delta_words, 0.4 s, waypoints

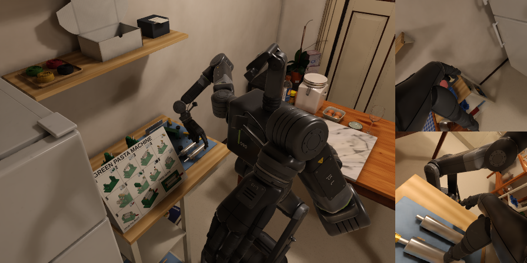R -15 998 1211, 1 100 0, 77 -1 -64, 96, tips 15 -12 123, 24 106 124, 6 106 125, -9 40 67, -21 39 60. L 59 468 296, 0 100 0, 77 0 63, 96, tips 15 12 123, 21 -106 124, 4 -106 125, -13 -107 122, -28 -104 102. Base. Camera 1090, -1 61 79, 100 2 0

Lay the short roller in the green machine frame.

R left 4 down 16 ccw 1 close 11t500512501i500488501m500492500r500500500l500500500 L right 0 B500500500
